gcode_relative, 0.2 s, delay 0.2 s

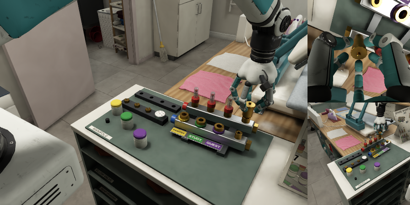R 689 -250 126, 0 0 -100, 54 84 0, 44, tips 0 -30 146, 28 -9 147, 17 24 146, -18 24 146, -29 -9 147. Base. Camera 40 -318 538, 69 46 -56, 53 -85 -3

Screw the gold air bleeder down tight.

G91 G1 X0.0 Y-0.6 Z-0.3 A0.0 B0.0 C22.9 S36.4
M100 (thumb) 0.0 3.5 1.7
M100 (index) -5.1 2.1 -0.1
M100 (middle) -3.0 -3.9 0.6
M100 (ring) 3.2 -4.2 0.7
M100 (little) 4.9 2.0 0.0
